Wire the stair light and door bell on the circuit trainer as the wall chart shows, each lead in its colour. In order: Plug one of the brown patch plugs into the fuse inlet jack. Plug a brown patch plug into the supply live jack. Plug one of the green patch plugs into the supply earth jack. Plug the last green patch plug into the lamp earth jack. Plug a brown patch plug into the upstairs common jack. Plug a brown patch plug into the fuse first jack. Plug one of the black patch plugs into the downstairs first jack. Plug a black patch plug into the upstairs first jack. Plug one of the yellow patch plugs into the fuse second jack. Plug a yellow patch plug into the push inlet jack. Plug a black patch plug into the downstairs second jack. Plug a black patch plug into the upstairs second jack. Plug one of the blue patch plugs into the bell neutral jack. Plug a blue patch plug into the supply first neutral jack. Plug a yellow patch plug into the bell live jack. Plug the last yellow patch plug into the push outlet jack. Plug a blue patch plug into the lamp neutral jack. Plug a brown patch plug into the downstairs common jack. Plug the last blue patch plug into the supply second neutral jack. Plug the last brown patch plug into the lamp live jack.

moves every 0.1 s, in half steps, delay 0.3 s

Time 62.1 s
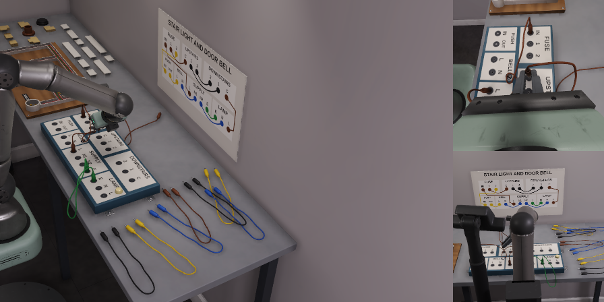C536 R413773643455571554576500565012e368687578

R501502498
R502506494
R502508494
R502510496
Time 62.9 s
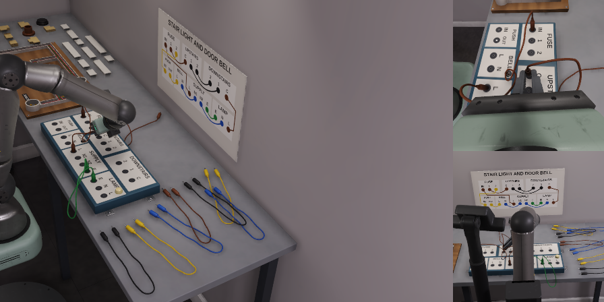C536 R413775642454570554576500565012e369687579

R500538500496500498500
R499546502
R498538504
hold
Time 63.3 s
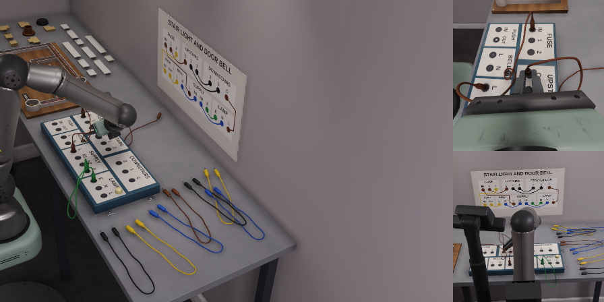C536 R413777642453569555576499565013e371688580

R497516503
R497506503
hold
hold
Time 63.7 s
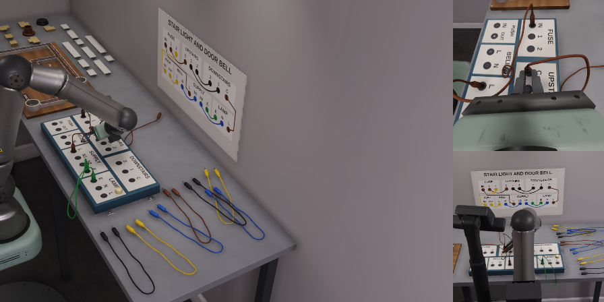C536 R413779642453569555576500565012e372688580

R497496503
R497486503
R499476502
R502474501
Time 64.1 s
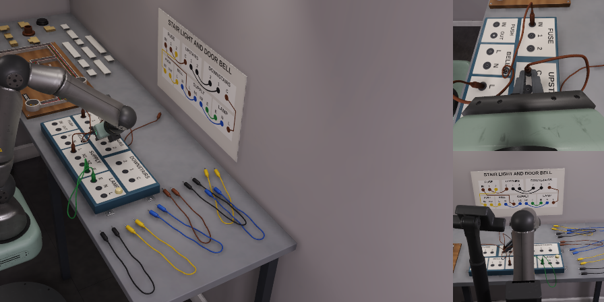C536 R413779642454571554576500565012e371688580

R500480500
R500490500
hold
R500500500
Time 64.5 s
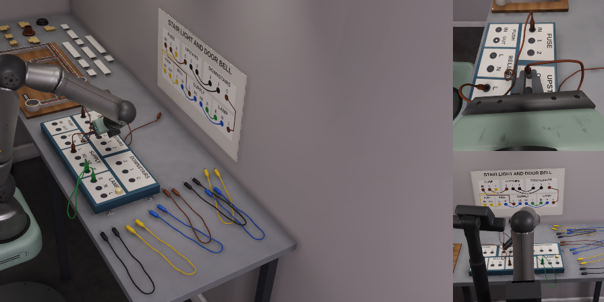C536 R413773642454571554576500565012e368687578

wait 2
R500508500497500497500
R501518503492500492500
R500522504490500492500
R499520502493500495500
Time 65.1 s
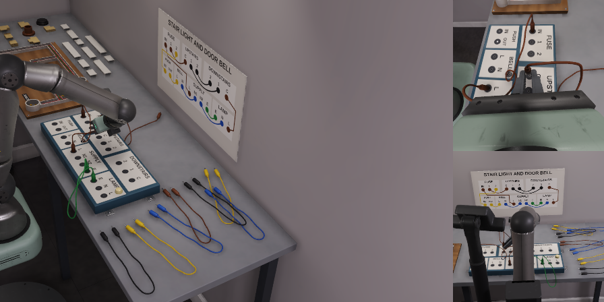C536 R413774642455572553576500565012e368687578

R500518500497500497500
R500516500498500499500
R500514500
R500510500
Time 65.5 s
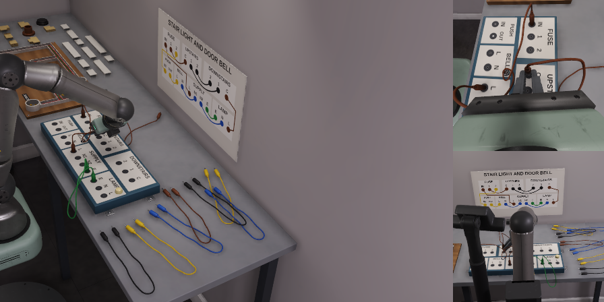C536 R413778643458576550576500565012e368687579

hold
hold
hold
hold
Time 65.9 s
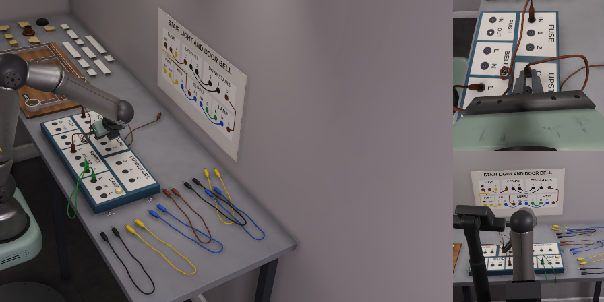C536 R413780643458576549576500565012e369687580

hold
hold
hold
R500500500
hold
hold
R500500500500500500510
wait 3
R500498500
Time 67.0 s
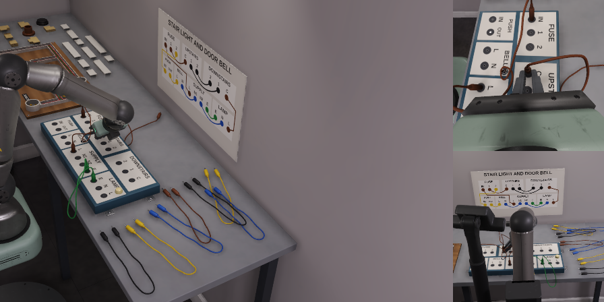C536 R413780643458576549576500565022e369687580

R498492499
R498486499
R499484502
R499486502
hold
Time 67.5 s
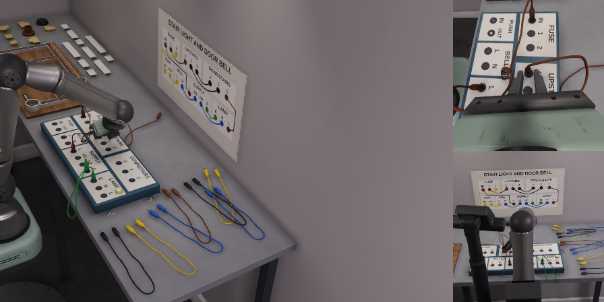C536 R413778643458576549576500565022e368687579

R500496500
R500498500500500500478
hold
hold
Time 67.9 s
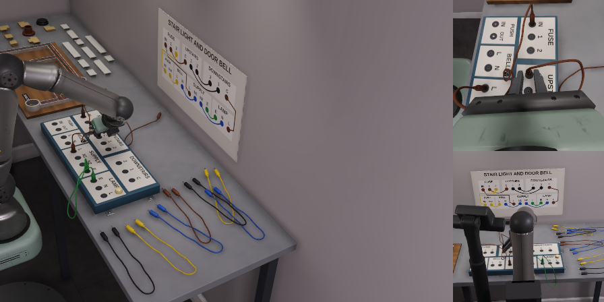C536 R413777643458576549576500565022e367687579

hold
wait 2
R500508500
R500516500
R500524500
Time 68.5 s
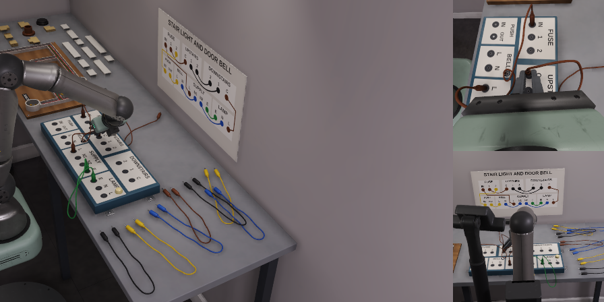C536 R413776643458576549576500565012e367687579

R500528500
R500524500
hold
R498514499
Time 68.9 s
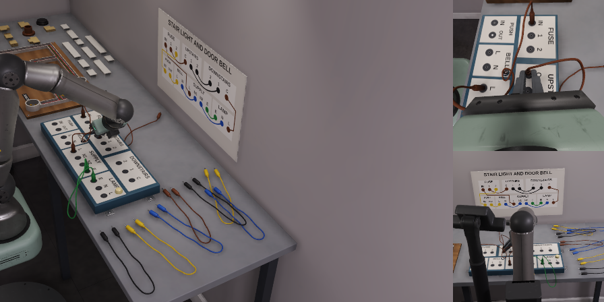C536 R413779643457575551576499565012e369687579

R498506499
R498504499
hold
hold
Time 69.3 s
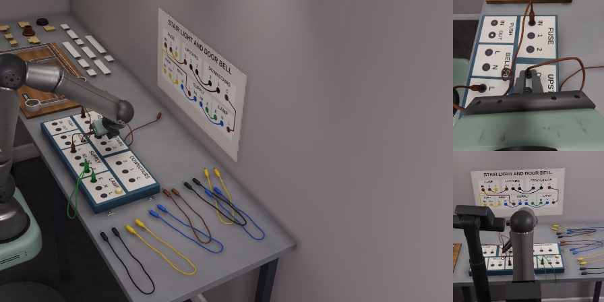C536 R413779643458575550576500565012e368687579

R500500500500500500500
hold
hold
hold
R500500500500500500514
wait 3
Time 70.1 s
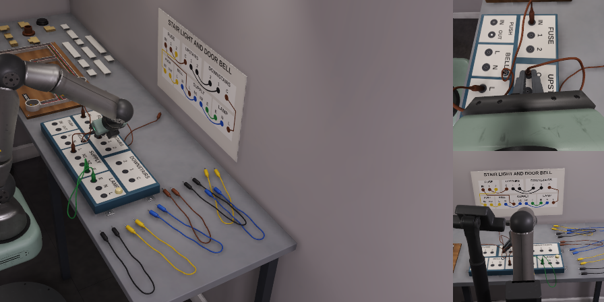C536 R413779643458576550576500565017e368687579

R503498497
R508490490498500499500
R515478485496506498500
R518464484493518495500
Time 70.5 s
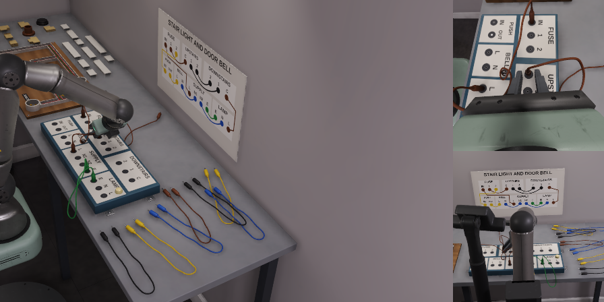C536 R413778643458576550576500565026e368687579

R518456488488532493500
R515456500482548490500
R514460508477556488500
R513462516474560489500
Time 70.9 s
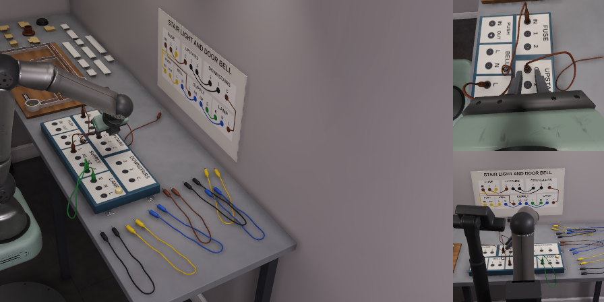C536 R417770640470581550587501550026e362686575

R516464524474562494500
R517468527473564497500
R518472529473564502500
R521478533474564504500
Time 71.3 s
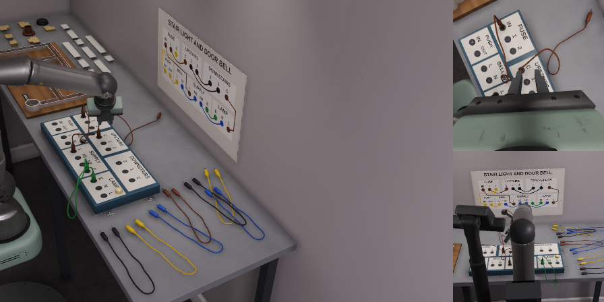C536 R420762644498591541600500506026e352684568

R525482534473564508500
R525486534474564511500
R527490535475566513500
R527492533478566517500
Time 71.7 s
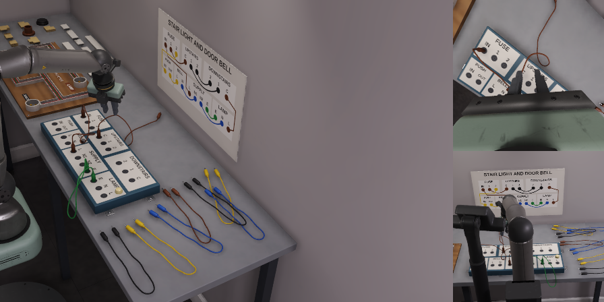C536 R424757650508597522594500465026e356685574

R529496534481564518500
R529498534483564521500
R531498535484562523500
R530500537488562523500
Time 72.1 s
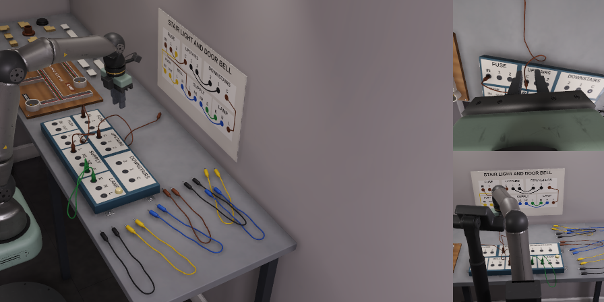C536 R431755659500600500561500420026e369689589

R531500535492564525500
R534502534495564526500
R535504534499564528500
R534506534502562527500
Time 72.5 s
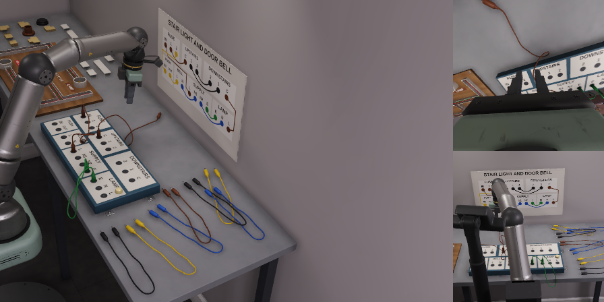C536 R437755666482598496522500403026e384699603

R534510534504562528500
R532512533508562527500
R533516531513564525500
R533520529515564521500
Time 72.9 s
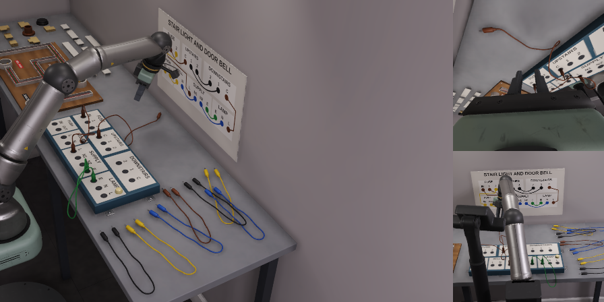C536 R445756673463592509474500403026e397710610

R531526528517564520500
R526530526520562519500
R524532521521562517500
R521536517524564515500
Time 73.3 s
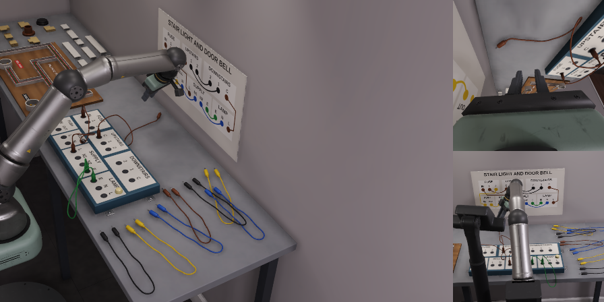C536 R452761681459581543428500431026e401710606

R520538515526564511500
R515540511527562507500
R510542506526560505500
R506534500522552500500
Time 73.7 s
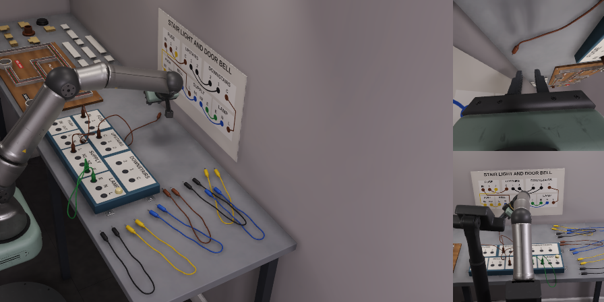C536 R457768684475568569406500467026e396704599

R504528502515540500500
R503520499511526500500
R503514499507516499500
hold
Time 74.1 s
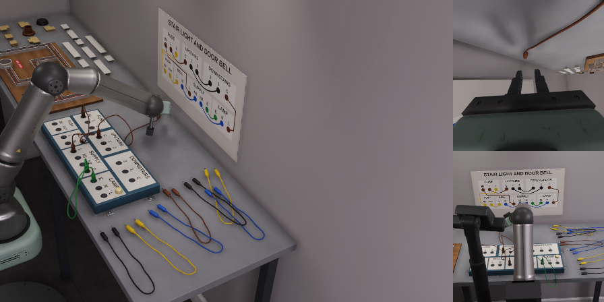C536 R458777685506554584400499508026e391698593

R499500502
hold
hold
hold
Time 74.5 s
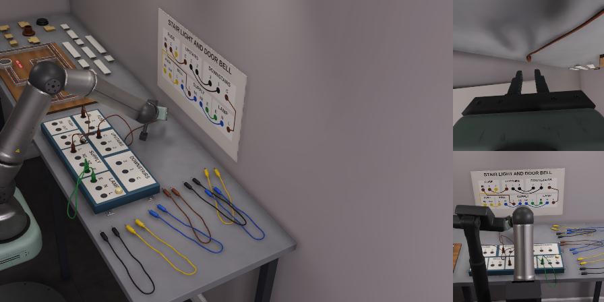C536 R459778685511552585401500513026e390698593

R501506509
R501514522
R503524540500502500500
R503532549
R503536538498502499500
R503534523
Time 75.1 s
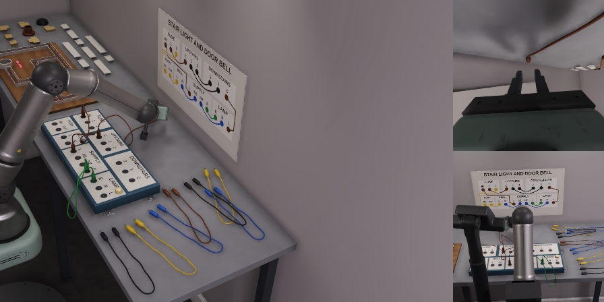C536 R459781690511552584401500513026e392700595

R500524511
R501512503
hold
R500502500
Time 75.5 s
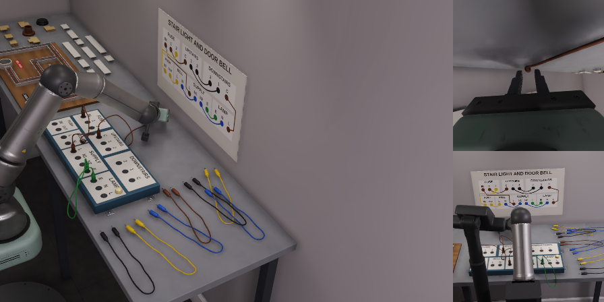C536 R459788696512553584401500514026e396704600

R500502500499500502474
R500500500
hold
hold
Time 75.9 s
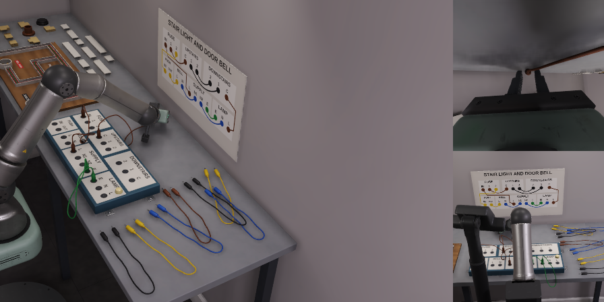C536 R459788696512553584401500514012e396704600

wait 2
R500488500498494499500
R499472502494486500500
R497458501487476501500
R496452500482466501500
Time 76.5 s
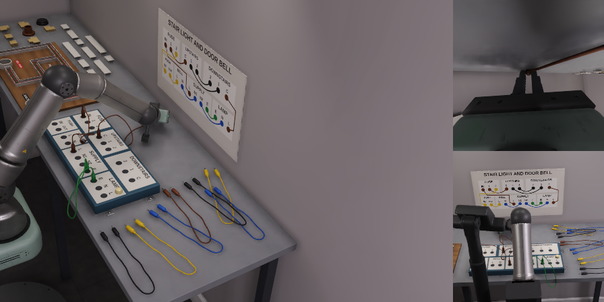C536 R459788696511554584401500513012e396704600

R493446497478458500500
R491442496476454496500
R487440495474454494500
R487442495475454492500
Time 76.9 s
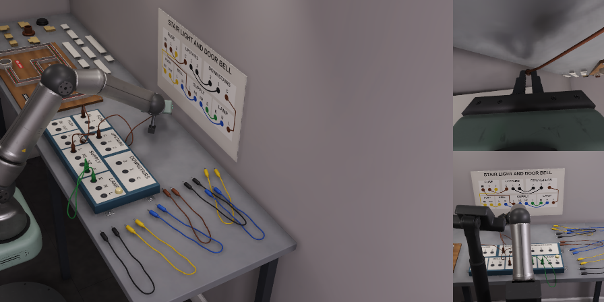C536 R459778696494562578400500492012e396705602

R484440491476452490500
R480442490477452488500
R475444487478454486500
R469446485480454485500
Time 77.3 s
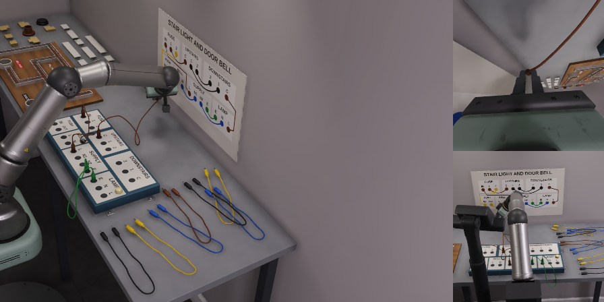C536 R456765695473576559409501458012e400710608

R464448483481452483500
R460454481482452481500
R455462479484452480500
R450468475487454479500
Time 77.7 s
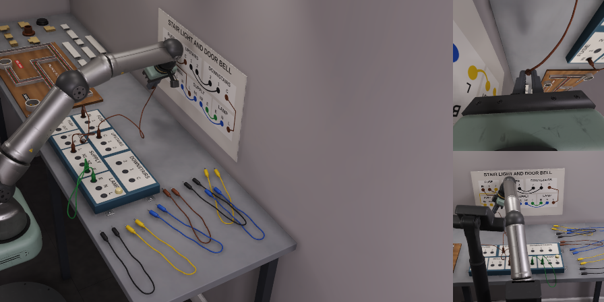C536 R449751691466589531434500425012e401717615

R446476473490454478500
R445484470490454476500
R445492470493454475500
R445496470495456476500
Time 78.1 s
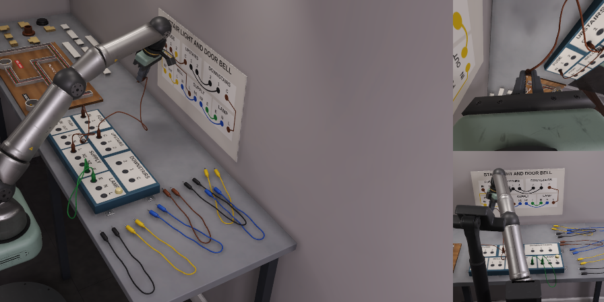C536 R440745686473595512460500408012e393711617

R447500471497456477500
R449502472501456477500
R448504474503458477500
R450508475503458477500
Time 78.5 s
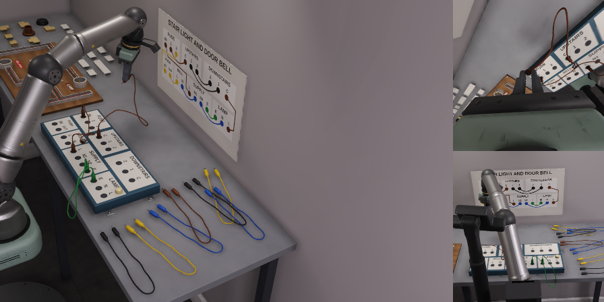C536 R428743680489599501494500400012e377699608

R450514475505458478500
R453518474507458477500
R456526475509458478500
R459532478510458480500
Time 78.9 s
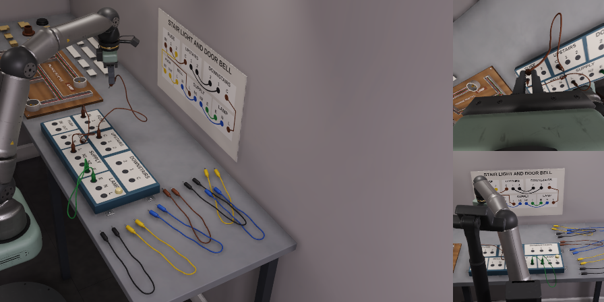C536 R417745674506600502527500404012e364689594

R463538480512458481500
R468544484514456482500
R475550487516456483500
R482554490518458484500
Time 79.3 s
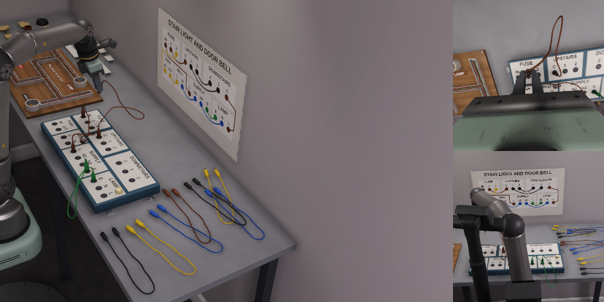C536 R407751669520597514557500418012e354685578

R488556493519458486500
R491554496518460488500
R494548498516466492500
R496538498513476495500
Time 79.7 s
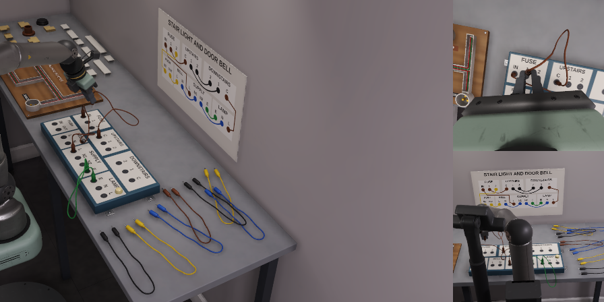C536 R402763666525591534581500441012e349684567

R494526498506488496500
R486516496501496498500
R483506495
R484500496
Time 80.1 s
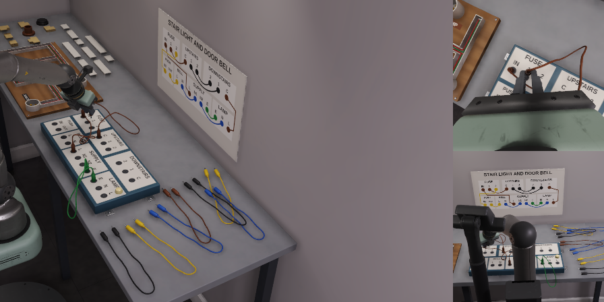C536 R401773666521585548592500460012e349684565

hold
hold
hold
hold
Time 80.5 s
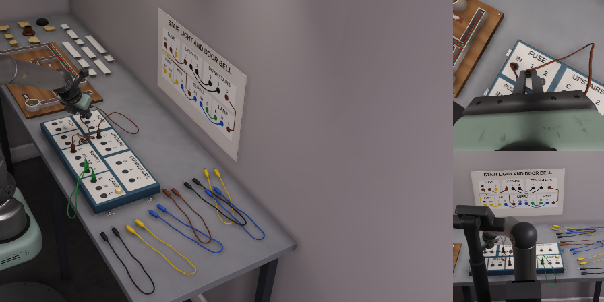C536 R397774665521585549592500461012e348684564

hold
R500502500
hold
R500508500
R500512500
R500512500
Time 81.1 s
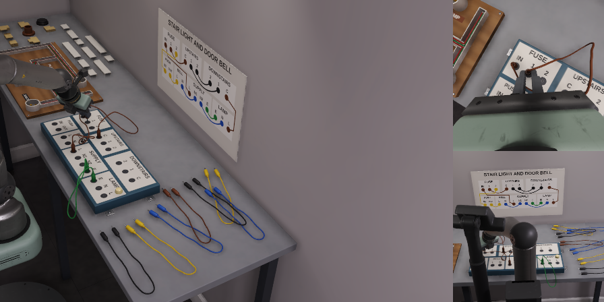C536 R398774665521585549592500461012e348684564

R498510499
hold
hold
hold
